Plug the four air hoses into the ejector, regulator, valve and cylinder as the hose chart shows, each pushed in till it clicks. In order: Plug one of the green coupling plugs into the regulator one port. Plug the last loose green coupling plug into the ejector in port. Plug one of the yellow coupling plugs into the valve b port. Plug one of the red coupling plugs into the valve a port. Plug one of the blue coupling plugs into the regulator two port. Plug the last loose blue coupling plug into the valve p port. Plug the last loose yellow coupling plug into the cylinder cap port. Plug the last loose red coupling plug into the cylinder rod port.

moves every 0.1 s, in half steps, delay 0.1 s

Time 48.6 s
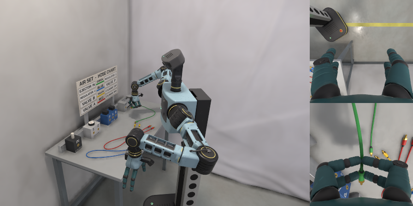C525 R463712670500600501565501424000t519493606i519508606m481511606r481489606e532623669 L486687433500600500463500407112t519566631i519434631m481434631r481566631e559646419

R481430450498528501500
R485448463498520501500
R489464474499514498500
R495480485499508498500
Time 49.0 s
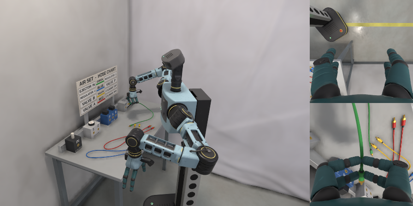C525 R460701663499600500554501416000t519493606i519508606m481511606r481489606e532623669 L486687433500600500463500407112t519566631i519434631m481434631r481566631e559646419

hold
hold
hold
hold
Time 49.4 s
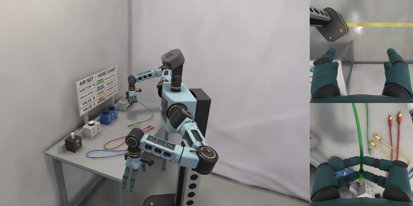C525 R459699661500600500551500414000t519493606i519508606m481511606r481489606e532623669 L485687433500600500463500407112t519566631i519434631m481434631r481566631e559646420

R494498481500506500500
R484498459500512500500
R470500426500522500500
R457500400498532501500
